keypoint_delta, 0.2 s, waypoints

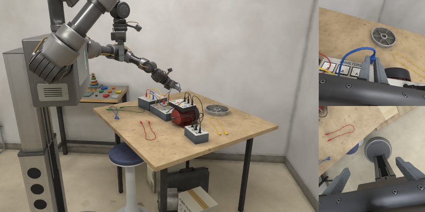R -179 185 1226, 0 100 0, 10 0 -99, 110. L 137 499 1760, 70 58 42, 52 -1 -86, 10. Base. Camera 709, 0 34 94, 100 0 0

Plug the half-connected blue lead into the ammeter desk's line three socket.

R499500500 L468538481495499509505498492 B500500500
